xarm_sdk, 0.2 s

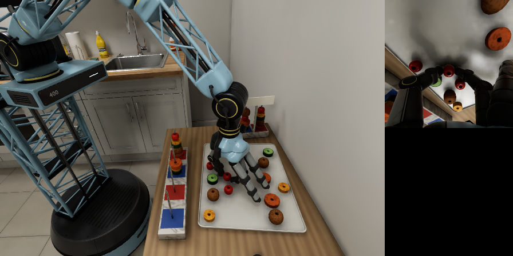R 832 -43 30, -1 0 -100, 93 -37 -1, 24, tips 0 -25 175, 30 120 162, 0 22 177, -30 121 160. Camera 922 -511 546, -33 76 -56, 93 35 -7
arm.set_servo_cartesian([832.0, -43.2, 29.6, -179.6, 0.0, 68.5])
arm.set_gripper_position(135)
arm.move_thumb(0.0, -25.0, 175.4)
arm.move_index(30.3, 119.6, 161.6)
arm.move_middle(0.0, 22.4, 177.4)
arm.move_ring(-30.3, 120.9, 160.2)

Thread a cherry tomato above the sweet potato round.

arm.set_servo_cartesian([823.1, -45.3, 61.4, -179.6, 0.0, 73.0])
arm.set_gripper_position(51)
arm.move_thumb(0.0, -18.0, 173.4)
arm.move_index(30.3, 110.6, 168.6)
arm.move_middle(0.0, 11.4, 174.4)
arm.move_ring(-30.3, 112.9, 166.2)
